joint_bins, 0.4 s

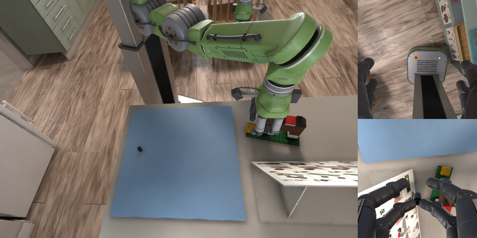R joints 25 21 63 29 118 149 -14, 557 -421 1092, -1 0 -100, -31 95 0, 27, tips 18 -21 147, 18 21 147, -18 10 144, -18 -10 144. L joints -15 -48 83 76 124 142 -130, 370 117 987, 0 0 -100, 0 -100 0, 126, tips 18 74 147, 18 -74 147, -18 -74 147, -18 74 147. Torso joints 812. Base. Camera 526 -744 1565, -33 46 -83, 90 42 -13

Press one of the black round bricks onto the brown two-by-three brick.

95 120 131 135 126 132 181 54 128 128 128 128 128 128 128 128 128 128 128 128 128 130 123 130 129 126 129 255 128 128 128 128 128 128 128 128 128 128 128 128 131 128 128 128
